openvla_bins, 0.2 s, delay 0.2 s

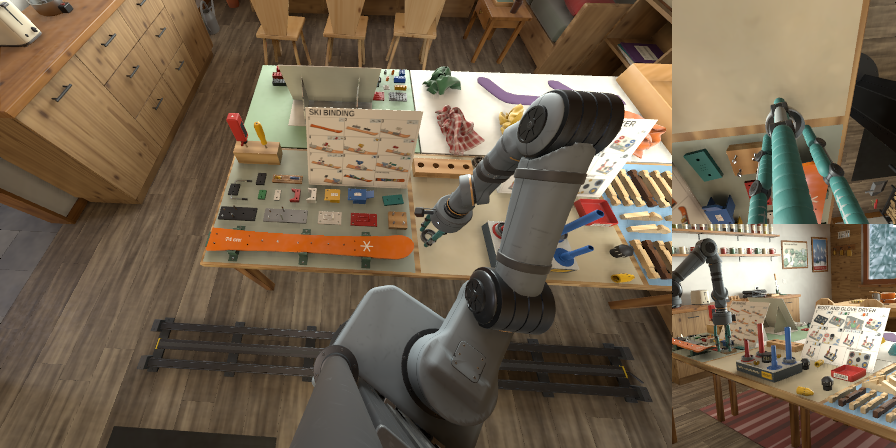R 338 43 833, 0 43 90, 57 74 -35, 54. Base. Camera 828, 0 -43 -90

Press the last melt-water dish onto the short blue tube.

129 113 95 128 128 128 80 128 128 128
